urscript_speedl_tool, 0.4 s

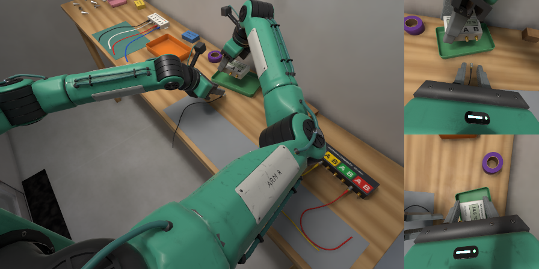R 53 492 675, -35 89 29, 62 -1 78, 54. L 18 515 570, 62 68 40, 54 0 -84, 26. Camera 1339, -5 80 60, 100 7 0

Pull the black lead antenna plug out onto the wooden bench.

speedl(in_tool([0.000, 0.000, 0.000, 0.00, 0.00, 0.00]), a=5) # right
rq_move(152) # right
speedl(in_tool([0.011, 0.000, -0.211, 0.00, -0.06, -0.01]), a=5) # left
rq_move(131) # left
